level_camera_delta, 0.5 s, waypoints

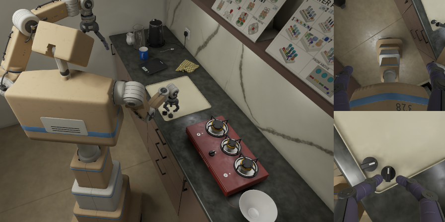R 69 1263 1238, 2 98 21, 99 0 -11, 22, tips 0 -20 146, 0 19 147. L -368 735 1183, 0 100 0, 100 0 -8, 126, tips 0 75 146, 0 -74 147. Base. Camera 1333, 2 72 70, 100 -3 0

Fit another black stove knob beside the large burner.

R498539501500499500499t500499500i500500500 L500500500 B500500500
